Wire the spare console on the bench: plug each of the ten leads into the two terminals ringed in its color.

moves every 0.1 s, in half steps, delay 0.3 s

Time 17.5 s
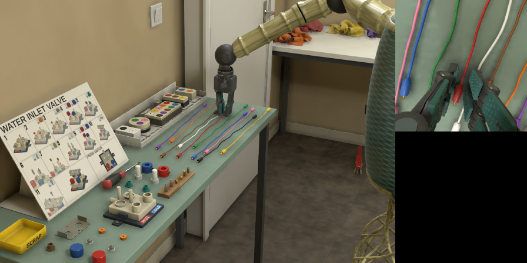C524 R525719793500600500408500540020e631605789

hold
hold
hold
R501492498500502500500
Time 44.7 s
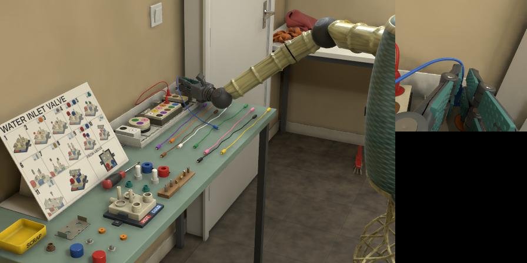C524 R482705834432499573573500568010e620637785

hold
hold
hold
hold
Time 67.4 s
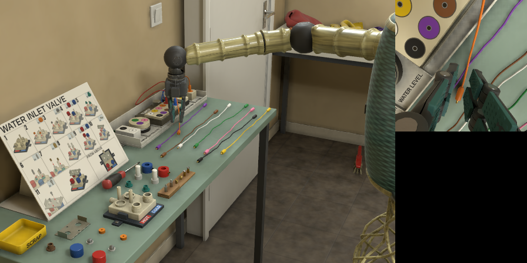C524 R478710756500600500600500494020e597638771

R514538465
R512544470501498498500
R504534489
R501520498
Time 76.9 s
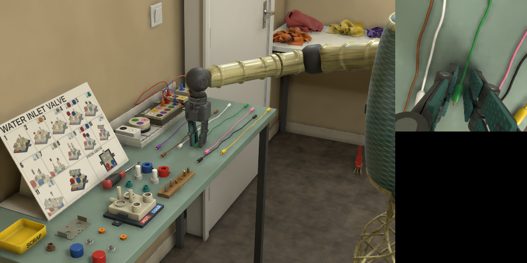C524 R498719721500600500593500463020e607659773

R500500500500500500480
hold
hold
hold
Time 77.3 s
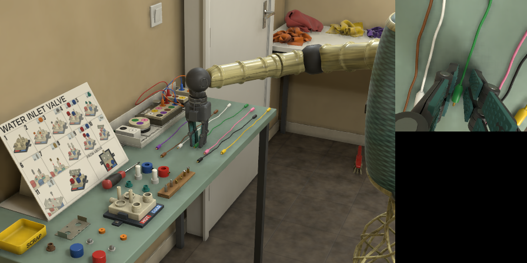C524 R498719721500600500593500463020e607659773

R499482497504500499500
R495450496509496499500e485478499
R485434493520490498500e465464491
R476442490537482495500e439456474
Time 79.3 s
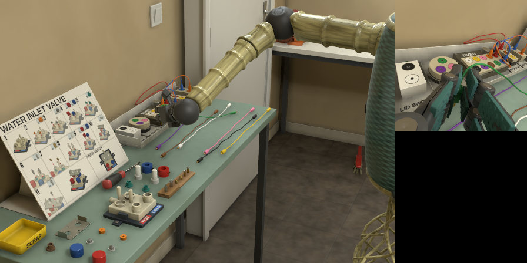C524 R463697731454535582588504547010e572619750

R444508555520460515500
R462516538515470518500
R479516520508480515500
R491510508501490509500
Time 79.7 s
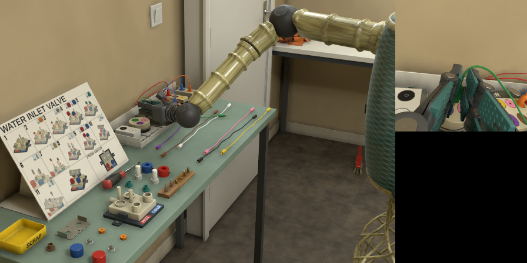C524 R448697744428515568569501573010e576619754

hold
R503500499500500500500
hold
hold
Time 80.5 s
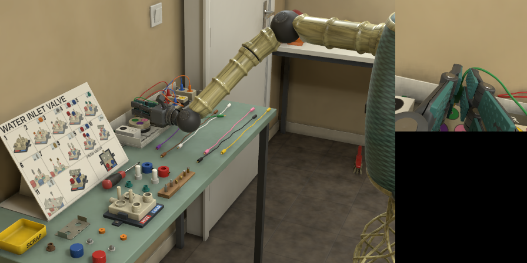C524 R441699751415500553553500585010e577624755

hold
hold
hold
hold
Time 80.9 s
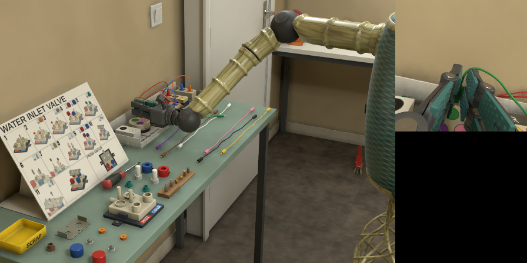C524 R441699751415500553553500585010e577624755

hold
hold
hold
hold
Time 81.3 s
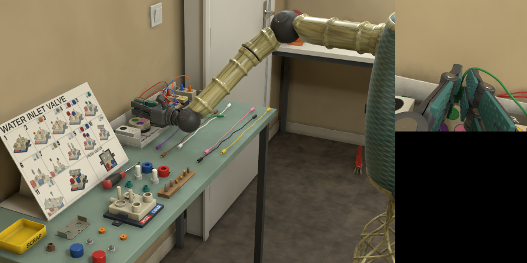C524 R441699751415500553553500585010e577624755

hold
R498508499498500499500
R498516499499500497500
R501518498499500497500
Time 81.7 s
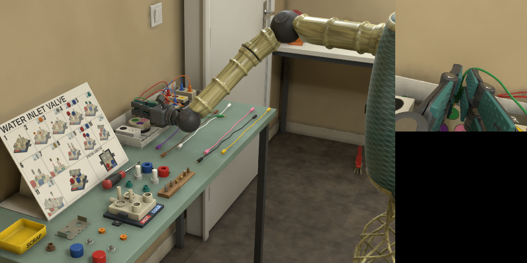C524 R441699751415500553553500585010e577624755

R501516498
R501516498
R500518500499500497500
R503526499497498495500
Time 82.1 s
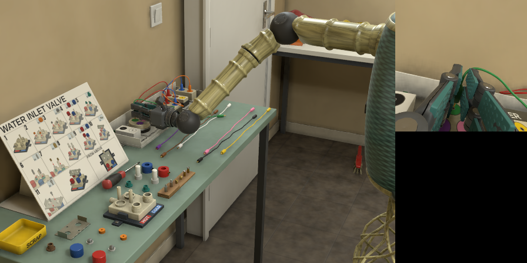C524 R441702751415501553553500585010e577625755

R503532497496498494500
R503532497
R503522497497500495500
R501512496499500497500
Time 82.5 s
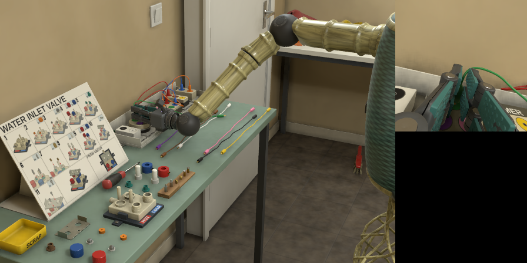C524 R441704751415502553553500585010e576627754

R501502496500500500500
R501500498
hold
hold
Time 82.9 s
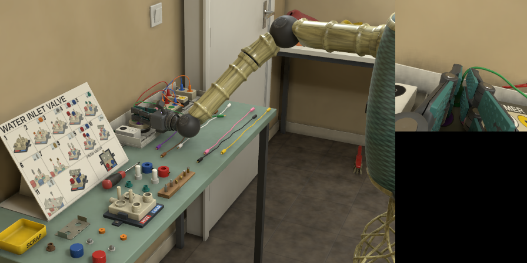C524 R441705751415501553553501585010e576628754

R501498498500500500510
hold
hold
hold
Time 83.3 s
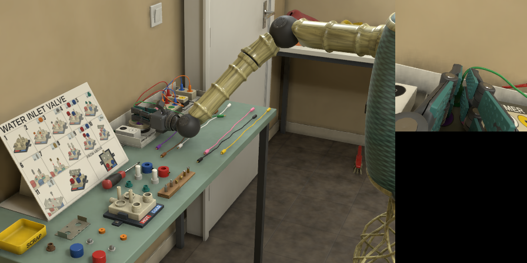C524 R441705751415501553553501585010e576628754

hold
R500500500
hold
hold
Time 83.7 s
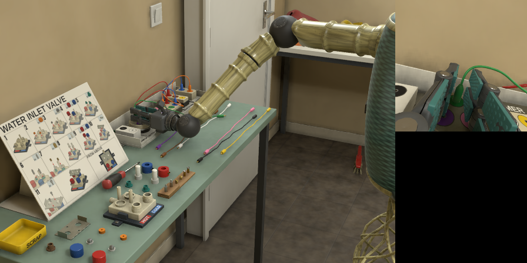C524 R441705751415501553553501585020e576628754

hold
hold
hold
hold
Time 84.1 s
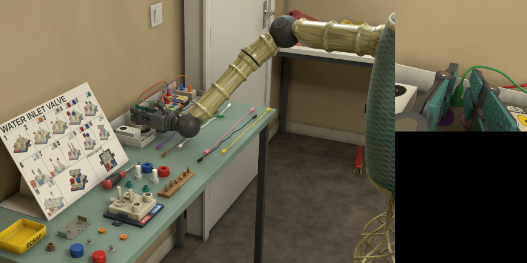C524 R441705751415501553553501585020e576628754

hold
hold
hold
hold
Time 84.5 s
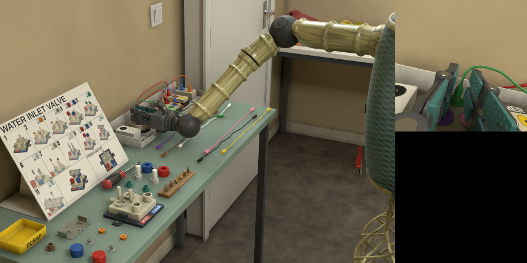C524 R441705751415501553553501585020e576628754

hold
hold
hold
hold
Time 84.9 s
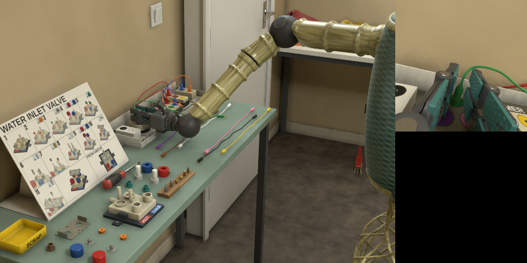C524 R441705751415501553553501585020e576628754

hold
hold
hold
hold
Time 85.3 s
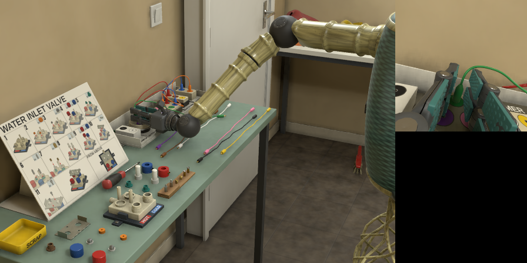C524 R441705751415501553553501585020e576628754

hold
hold
hold
R527494483501500498500
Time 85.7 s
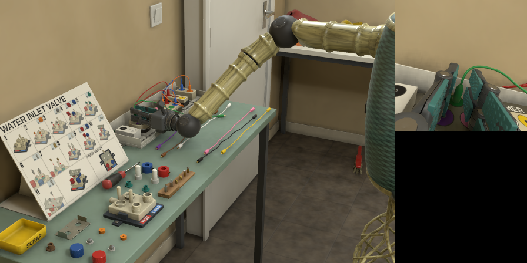C524 R441705751415501553553501585020e576628754

R553490473500500494500
R569488489497498476500
R570490511497498459500
R566490528496498448500e545398536
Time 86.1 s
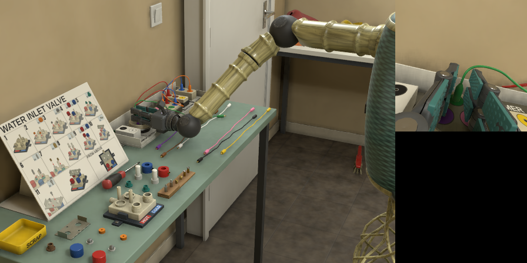C524 R443705750415502553553500585020e577627755

R563494533496496442500e537390521
R560494535494496441500
R560494535494496441500
R563494538492494441500
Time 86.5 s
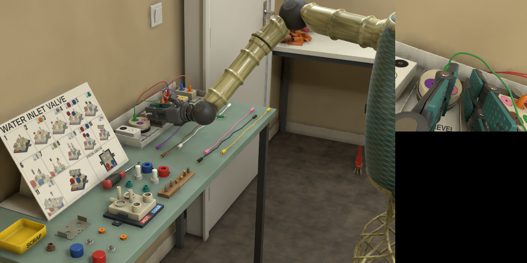C524 R457703751418524552551488585020e586611764

R565496538492492441500
R562498535490492446500
R559500532488490452500
R557502531487488456500
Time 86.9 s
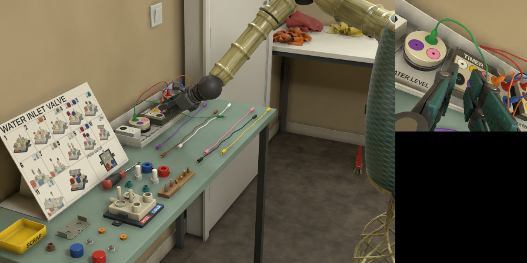C524 R471702759433557547538472588020e593589765

R554502533486486460500
R553502532485486463500e524480510
R553504532482484465500e543512542
R554508533480482466500
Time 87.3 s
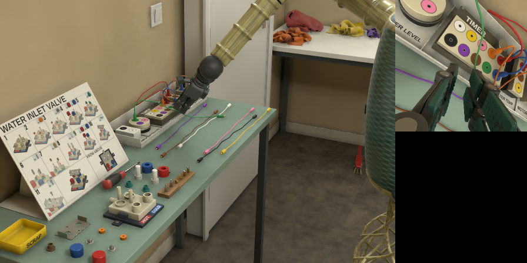C524 R484703766454580538520468593020e595572759

R558512534477482467500
R564514536474480464500
R568514537473476461500
R557522531478480470500
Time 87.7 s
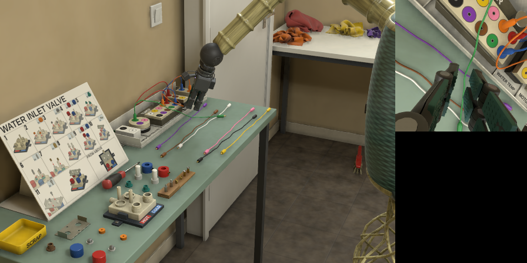C524 R494703772471592525504475597020e603572766

R539528521485488480500
R520520509493494489500
R506506502497498495500
hold
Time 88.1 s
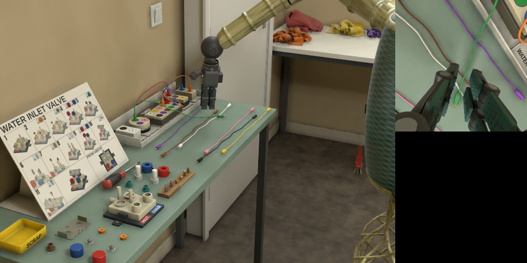C524 R508707781495600503483496598020e612584776

hold
R518520508
R535540516
R530546512
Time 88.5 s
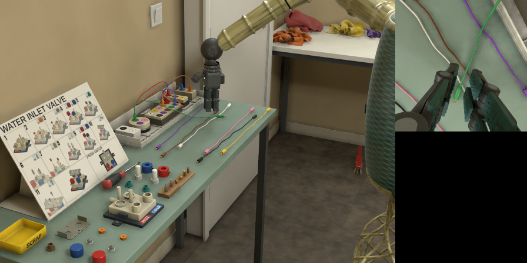C524 R511710782500600499480501598020e612588777

R511536504
R501520498
hold
hold
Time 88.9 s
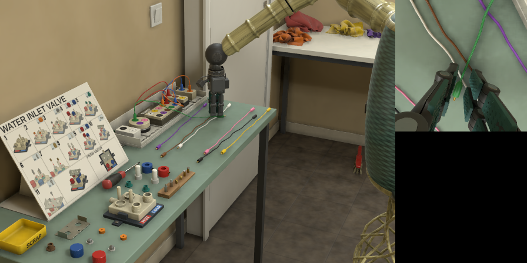C524 R516717785500600499480501598020e615590779

hold
hold
R498504499501502498490
R498504499501502498490
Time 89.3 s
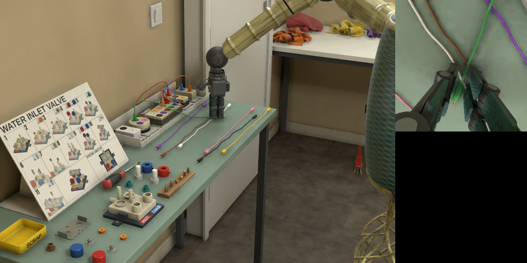C524 R516719785500600500480500598020e614592779

R500504500500500500491
R500502500500500500495
R500502500500500500495
R500502500500500500495
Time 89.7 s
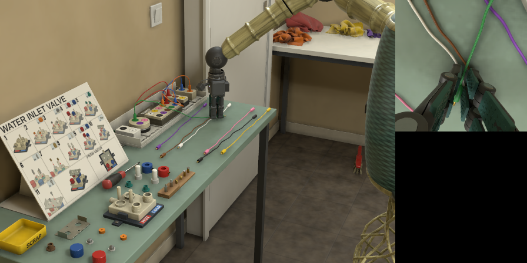C524 R516719784501600500481500598011e614592779

R500496500
R498468499502500501500
R492436499503502505500
R468418500506512515500
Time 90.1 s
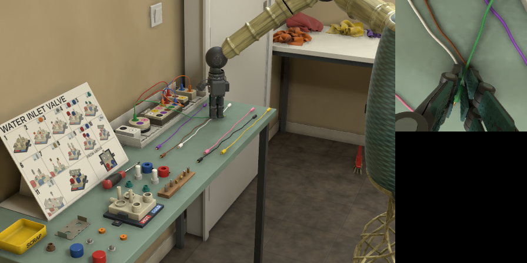C524 R516719785500600500480500598010e614592779

R442418502511524523500
R420420505515532530500e483438469
R411420507518536535500e471432459
R411420507519538538500
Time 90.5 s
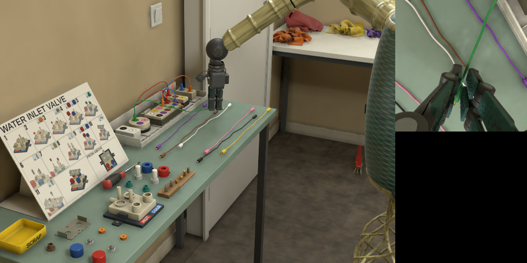C524 R514710785497600501482498598010e617585779

R414422505521536539500
R425434505519532538500
R436448502517528537500e458446442
R449464502515522537500e474470464
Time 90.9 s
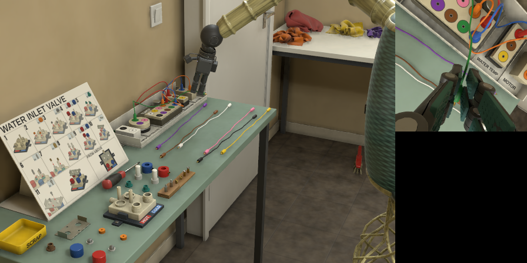C524 R497693786477596515508486599010e612572771

R461476502515516537500e483490482
R470488501513514536500e492506497
R476496496513510536500e506528521
R483504494512506533500
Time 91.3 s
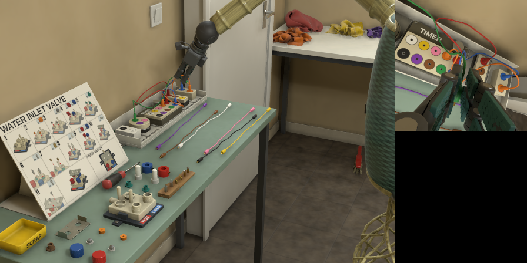C524 R482680787458584535535480591010e604561760

R487506496512504533500
R493514496513504536500
R498524493516502541500
R501530492517498545500
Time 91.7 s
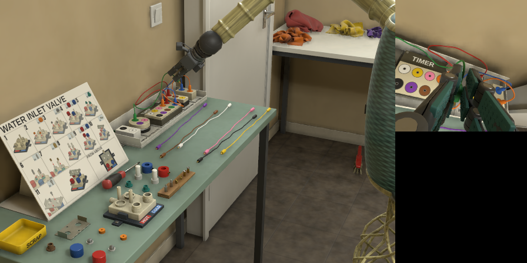C524 R476678787440565547549482585010e605566763

R505538491517496550500
R507546492518498552500e509626537
R504558493517496550500e490620518
R500564494515494543500
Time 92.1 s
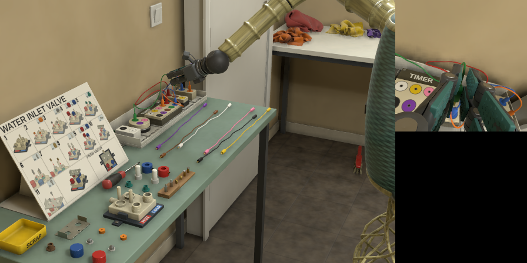C524 R474682785426541554554488583010e610585775

R499560497510496528500
R499548502504498514500
R499524502502498507500
hold
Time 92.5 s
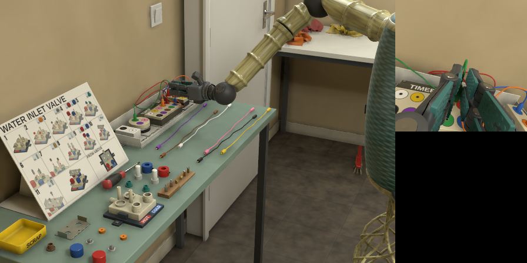C524 R475692784417510554554497584010e609609780

hold
hold
R502508501
R501516503501502498500
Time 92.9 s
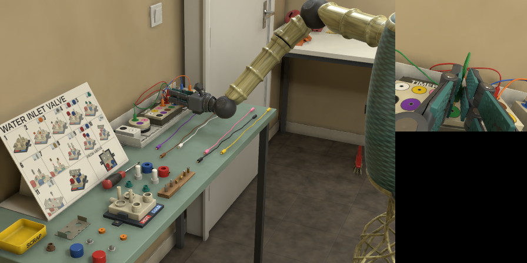C524 R474700784415499553553500585010e607617779

R500518500
R498514499
R500514500498500499500
R502518501499500497500
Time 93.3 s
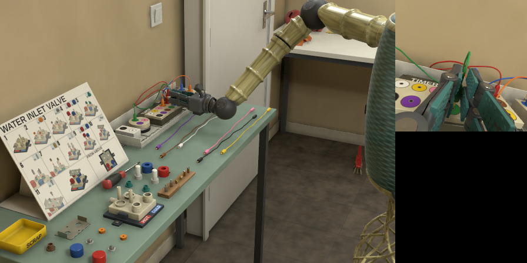C524 R474701784415500553553500585010e606618779

R503528499497500495500
R503534499
R503534499
R503526499
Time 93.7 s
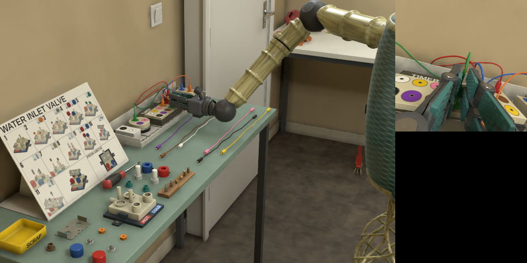C524 R474704784415500553553500585010e605620778

R503512499497498495500
R500504500499498497500
R500502500
hold
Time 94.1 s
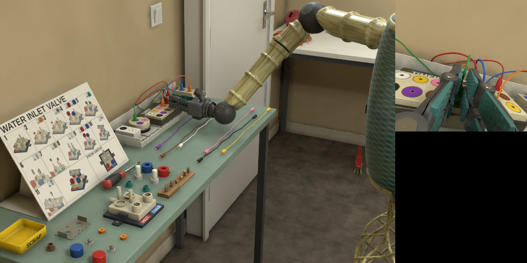C524 R474705784416499554554500584010e605621778

R501500498
R501500498500500500500
hold
R501500498500500500510
